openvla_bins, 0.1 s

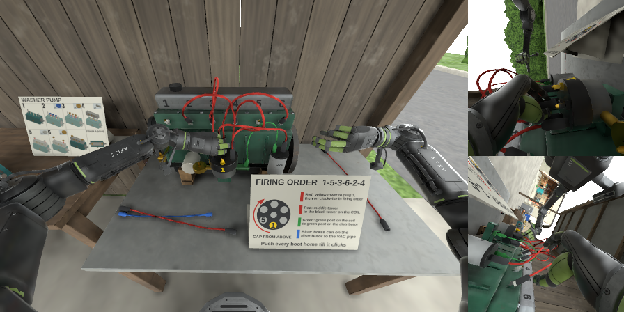R 285 -63 515, -75 -32 58, -66 38 -65, 68, tips 15 5 125, 24 88 125, 6 89 125, -10 40 66, -21 39 60. L -48 -26 600, 48 -1 88, -87 -18 47, 12, tips 10 -32 124, 18 -59 126, -1 -59 125, -10 -43 56, -22 -42 51. Base. Head 0 41. Camera 678, 0 -75 -66

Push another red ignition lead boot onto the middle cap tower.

128 128 128 128 128 128 182 128 128 128 128 128 128 128 128 128 128 128 128 128 128 128 128 129 130 128 128 128 0 128 128 128 128 128 128 128 128 128 128 128 128 128 128 128 128 128 128 128 128
